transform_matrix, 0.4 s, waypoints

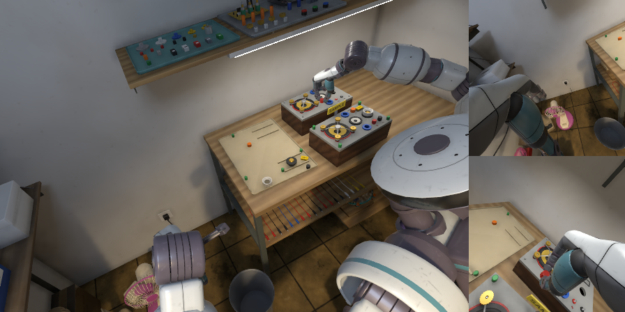R 696 -462 215, -1 1 -100, 100 -3 -1, 3, tips 21 42 153, 24 75 155, 9 55 79. L 513 456 293, 0 0 -100, -100 0 0, 119, tips 21 14 152, 30 -130 154, 6 -130 154. Base. Camera 130 503 944, 59 -42 -69, -69 -71 -16
right matrix: 0.033 0.999 -0.005 0.696 0.999 -0.033 0.007 -0.462 0.006 -0.005 -1.000 0.215; gripper: 0.003; thumb: 0.021 0.042 0.153; index: 0.024 0.075 0.155; middle: 0.009 0.055 0.079
left matrix: 0.000 -1.000 0.000 0.513 -1.000 0.000 -0.001 0.456 0.001 0.000 -1.000 0.293; gripper: 0.119; thumb: 0.021 0.014 0.152; index: 0.030 -0.130 0.154; middle: 0.006 -0.130 0.154
base: 0.000 0.000 0.000

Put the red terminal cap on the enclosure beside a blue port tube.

right matrix: 0.264 0.964 -0.004 0.708 0.964 -0.264 0.002 -0.599 0.001 -0.004 -1.000 0.193; gripper: 0.000; thumb: 0.022 0.049 0.151; index: 0.025 0.067 0.153
left matrix: 0.000 -1.000 -0.001 0.513 -1.000 0.000 0.000 0.456 0.000 0.001 -1.000 0.293
